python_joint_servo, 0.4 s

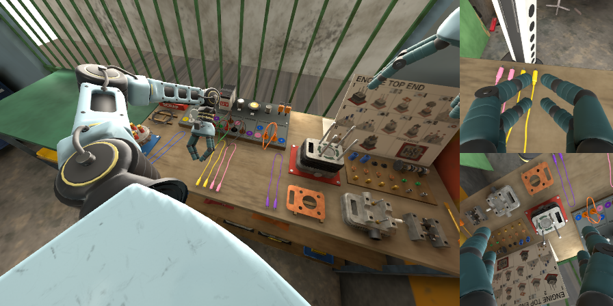R joints 126 -11 -127 25 -37 107 122, 547 -25 1226, 0 0 -100, 0 100 0, 112, tips 19 -66 131, 19 66 131, -19 66 131, -19 -66 131. L joints 93 78 -119 94 -57 101 132, 279 366 908, -66 -39 -64, -51 86 1, 10, tips 19 13 131, 19 -13 131, -19 -13 131, -19 13 131. Torso joints 708. Base. Head 43 54. Camera 108 52 1399, 43 40 -81, 68 -74 0
right.servo_j([2.205, -0.193, -2.220, 0.433, -0.642, 1.860, 2.122])
right.gripper.move(0.112)
right.move_thumb(0.019, -0.066, 0.131)
right.move_index(0.019, 0.066, 0.131)
right.move_middle(-0.019, 0.066, 0.131)
right.move_ring(-0.019, -0.066, 0.131)
left.servo_j([1.620, 1.358, -2.076, 1.639, -0.994, 1.757, 2.306])
left.gripper.move(0.010)
left.move_thumb(0.019, 0.013, 0.131)
left.move_index(0.019, -0.013, 0.131)
left.move_middle(-0.019, -0.013, 0.131)
left.move_ring(-0.019, 0.013, 0.131)
torso.move(0.708)
base.move(0.000, 0.000, 0.000)
head.move(0.744, 0.938)

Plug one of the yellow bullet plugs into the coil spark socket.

left.servo_j([1.553, 1.355, -2.099, 1.686, -0.928, 1.722, 2.324])
